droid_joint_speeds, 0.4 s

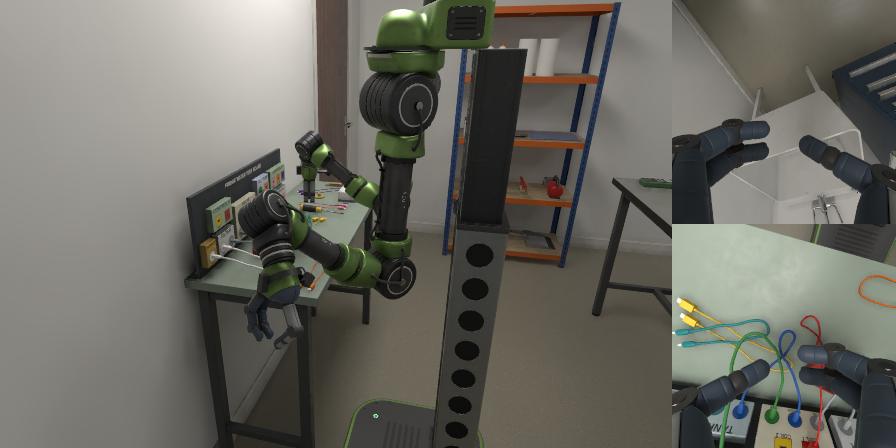R joints 9 3 123 -35 -102 -131, 462 -341 1021, 3 1 -100, -31 95 0, 25, tips 0 -22 129, 12 21 130, -12 21 130. L joints 43 -5 135 -53 -115 -100, 254 521 1052, 9 28 -96, -85 52 7, 27, tips 0 22 129, 12 -21 131, -12 -21 130. Torso joints 703. Base. Camera -27 1114 1544, 24 -90 -37, -97 -26 0

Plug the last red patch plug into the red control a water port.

[0.00, 0.01, -0.01, -0.02, -0.01, 0.01, 0.80, 0.000, 0.000, 0.000, 0.000, 0.000, 0.000, 0.000, 0.000, 0.000, 0.00, 0.00, 0.00, 0.00, 0.00, 0.00, 0.79, 0.000, 0.000, 0.000, 0.000, 0.000, 0.000, 0.000, 0.000, 0.000, 0.000, 0.000, 0.000, 0.000]
